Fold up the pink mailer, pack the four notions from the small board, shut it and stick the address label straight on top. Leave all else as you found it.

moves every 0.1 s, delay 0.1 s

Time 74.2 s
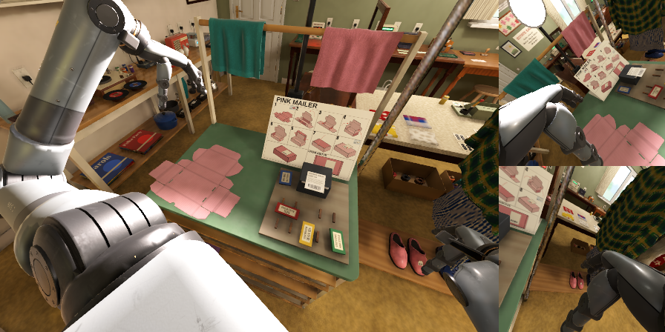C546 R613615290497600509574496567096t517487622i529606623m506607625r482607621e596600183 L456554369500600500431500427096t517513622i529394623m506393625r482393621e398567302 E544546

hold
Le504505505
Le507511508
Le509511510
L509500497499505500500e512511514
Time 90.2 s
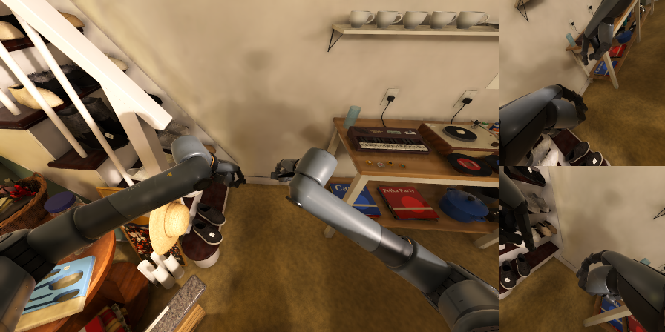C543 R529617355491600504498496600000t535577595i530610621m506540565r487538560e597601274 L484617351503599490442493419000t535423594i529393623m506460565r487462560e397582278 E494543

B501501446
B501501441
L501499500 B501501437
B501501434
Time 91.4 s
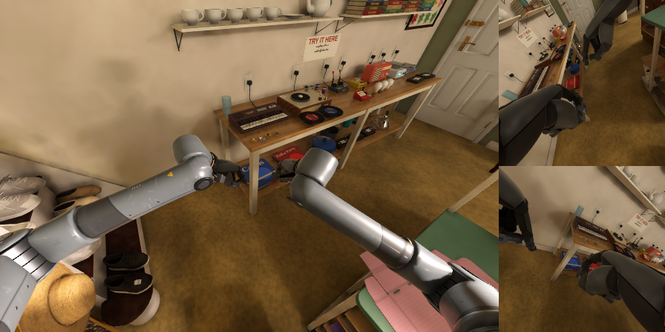C543 R529617354491600504498496600000t535577595i530610621m506540565r487538560e597601274 L484617351503599490442493419000t535423594i529393623m506460565r487462560e397582277 E494543

B501502413
B501502413
B501502412
B501502413
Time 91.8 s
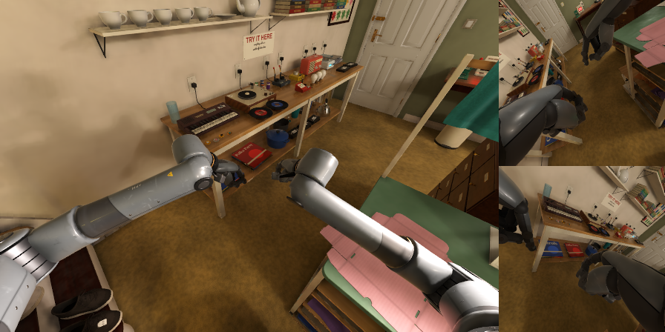C543 R529617354491600504498496600000t535577595i530610621m506540565r487538560e597601274 L484617351503599490442493419000t535423594i529393623m506460565r487462560e397582277 E494543

B501502413
B501502414
B501502415
B501502417
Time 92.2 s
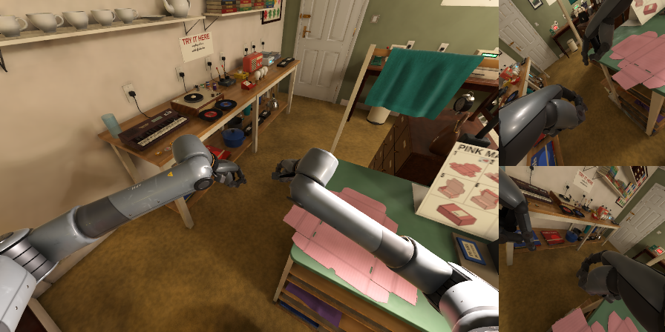C543 R529617354491600504498496600000t535577595i530610621m506540565r487538560e597601274 L484617351503599490442493419000t535423594i529393623m506460565r487462560e397582277 E494543

B502502419
B502502422
B502502423
B502503426
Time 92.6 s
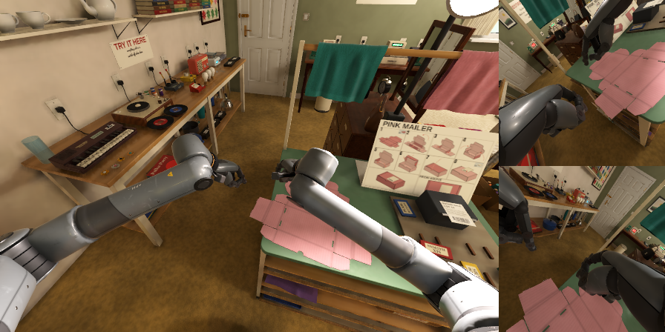C543 R529617354491600504498496600000t535577595i530610621m506540565r487538560e597601274 L484617351503599490442493419000t535423594i529393623m506460565r487462560e397582277 E494543

B502503430
B502503433
B502503437
B502503441
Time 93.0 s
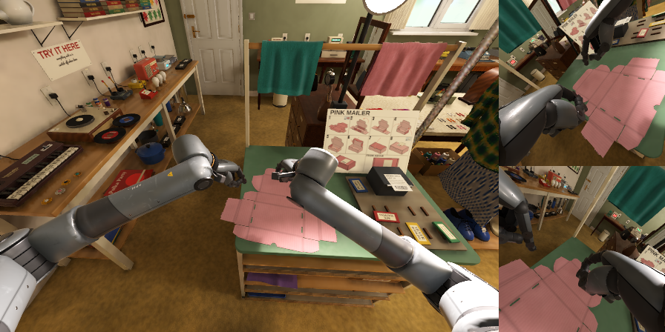C543 R529617354491600504498496600000t535577595i530610621m506540565r487538560e597601274 L484617351503599490442493419000t535423594i529393623m506460565r487462560e397582278 E494543

R499499500 B502503445
B502503449
L499500500 B502503454
B501503459
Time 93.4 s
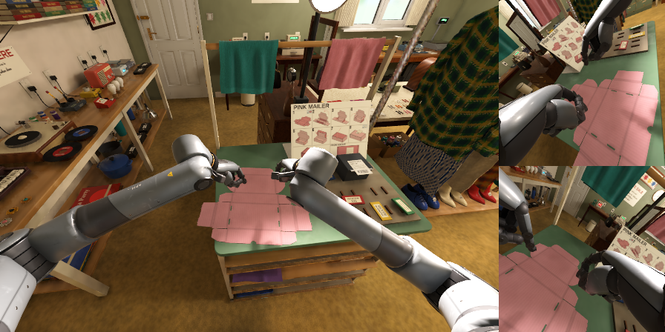C543 R529616354491600504498496600000t535577595i530610621m506540565r487538560e597601273 L484617351503599490442493419000t535423594i529393623m506460565r487462560e398582279 E494543

B501503464
R499500499 B501503469
B501503474
L499500500 B500503479
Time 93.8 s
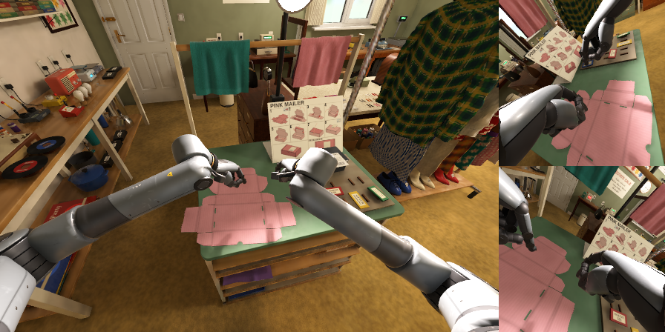C543 R529617354491600504498496600000t535577595i530610621m506540565r487538560e598601273 L484617351503599490442493419000t535423594i529393623m506460565r487462560e398582279 E494543

B500503485
R499500500 L499500499 B500503491
hold
hold
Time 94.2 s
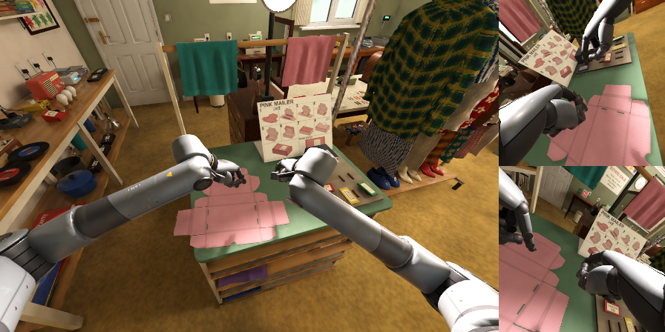C543 R528617355491600504498496600000t535577595i530610621m506540565r487538560e598601272 L483617351503599490442493419000t535423594i529393623m506460565r487462560e398582280 E494543

hold
hold
hold
R494524491500499500500 L490524493500499500500 B500500500
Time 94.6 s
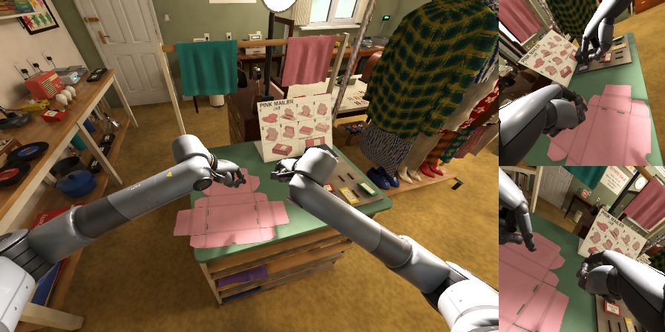C543 R529617354491600504498496600000t535577595i530610621m506540565r487538560e598601272 L483617351503599490442493419000t535423594i529393623m506460565r487462560e398582280 E494543

R488549481 L480548487500498500500
R485559477500498500500 L475559484500498500500
R485558477 L475557484500498499500
R486556479500498500500 L479553486
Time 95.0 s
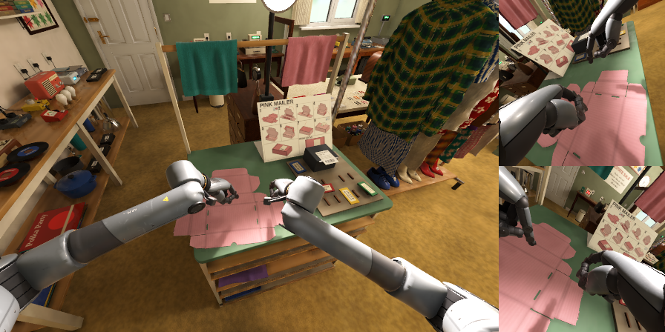C543 R524636347491600503495496600000t535577595i530610621m506540565r487538560e597606264 L475636346503599490444493418000t535423594i529393623m506460565r487462560e395588271 E494543

R489552482e495510482 L485546490500498500500
R494540490e497506489 L491534495
R498527497 L497523498
R500514500 L500512500
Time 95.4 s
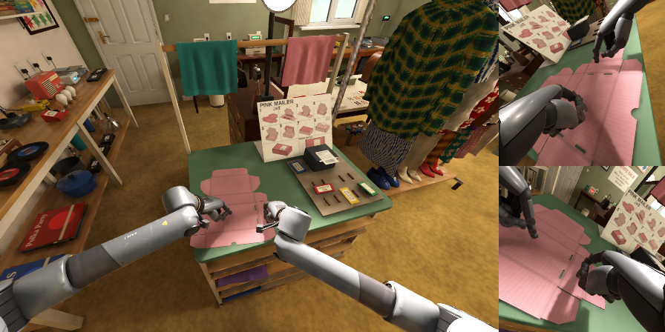C543 R520656341491600503494496600000t535577595i530610621m506540565r487538560e595610256 L469654343504599489445493417000t535423594i529393623m506460565r487462560e393593263 E494543

R500505500
Li500497498
Li500497498
Li500496497
Li501496497
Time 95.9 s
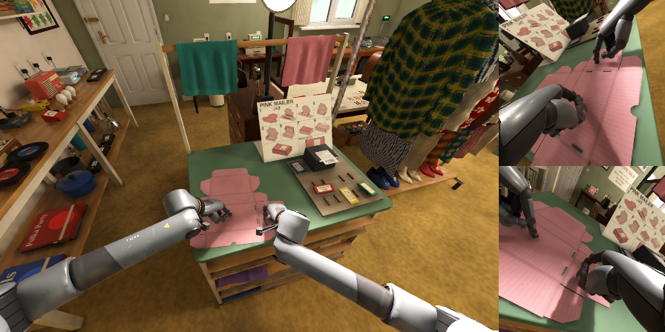C543 R520658341491600503494496600000t535577595i530610621m506540565r487538560e594611256 L470656342503599490445493417000t535423594i529394623m506460565r487462560e394594262 E494543

Li501495496
R500503500 L501503499
R500506501 L501506500i500496497
R499507501 L501507500i500499499
R499507501 L500507500i500501500
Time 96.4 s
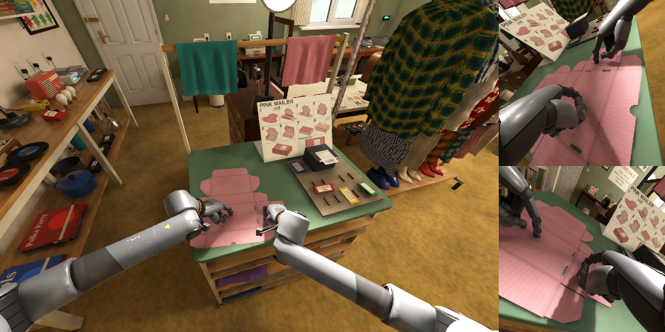C543 R520659341491600503494496600000t535577595i530610621m506540565r487538560e594611256 L470657343504599490445493417000t535423594i530390620m506460565r487462560e394595262 E494543

R500508501 L500508500i500501500
hold
R500507502 Li500500501
hold
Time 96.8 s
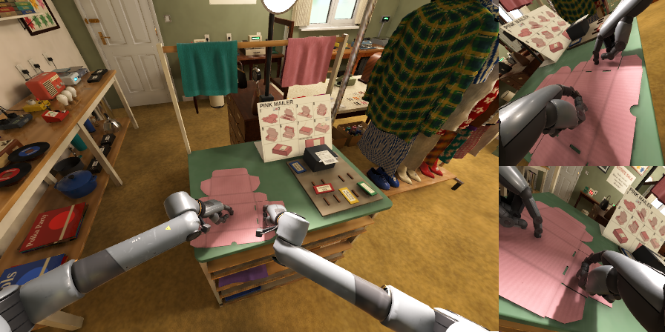C543 R519660342491599505494494600000t535577595i530611620m506540565r487538560e594611256 L470657343505600492445495416000t535423594i530389619m506460565r487462560e394596262 E494543

Ri500499500 Li500501501
Li500502501
R499507500 L499507500
R492507493 L492507494497502502500i500502501
R483507484496501500500i500498501 L484508486496503502500i500503501
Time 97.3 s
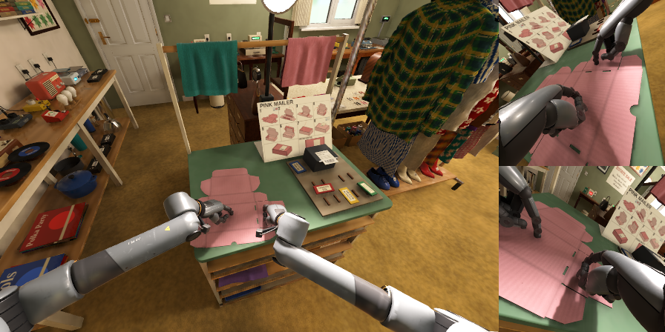C543 R519660342491599506494494600000t535577595i530611620m506540565r487538560e593612256 L470657343505600492445496416000t535423594i530389620m506460565r487462560e394596262 E494543

R472507473496503499500i500497502 L474507478496503502500
R465506465496503499500i499493504 L465507472496504502500i499507503
R463507461496503499500i499490505 L461508468497504502500
R464508463496503499500i499489505 L463509469496504503500i499509504
